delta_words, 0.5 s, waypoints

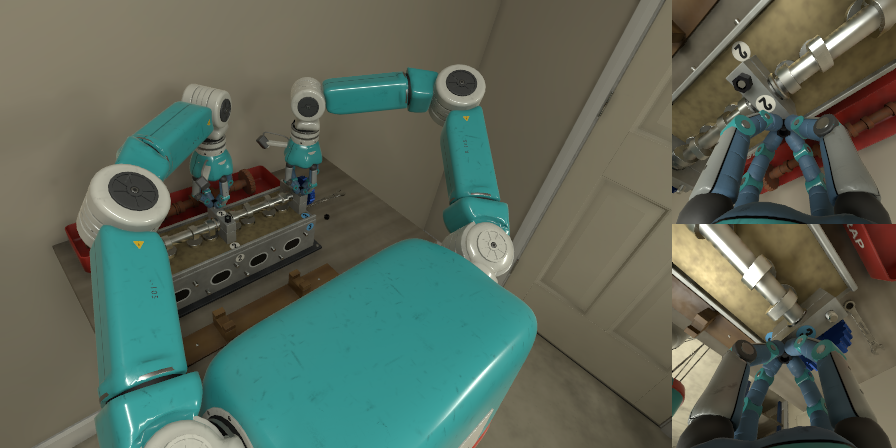R -13 565 793, 0 100 0, 74 0 68, 8, tips 0 -9 122, 10 0 122, 0 13 122, -12 0 122. L -190 564 714, -1 100 1, -67 0 -75, 8, tips 0 11 122, 11 0 122, 0 -11 123, -11 0 122. Base. Camera 732, 8 64 76, 99 -12 0

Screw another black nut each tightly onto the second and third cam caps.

R right 0 cw 6 close 8t500508496i486503492m500486492r513503493 L right 0 tipaway 0 close 8t500490495i487500493m500514491r513500492 B500500500
